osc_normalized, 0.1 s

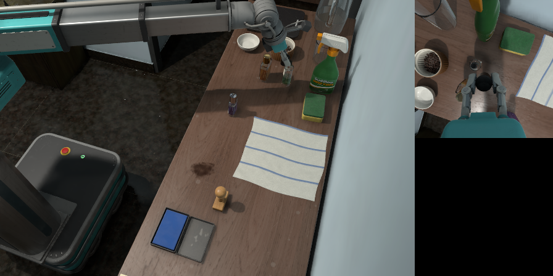R 437 -894 139, 16 -40 -90, -92 -39 1, 26. Camera -450 -972 953, 53 21 -82, 34 -94 -3

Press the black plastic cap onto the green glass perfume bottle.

[0.048, -0.028, -0.001, 0.003, 0.006, 0.020, 1.00]
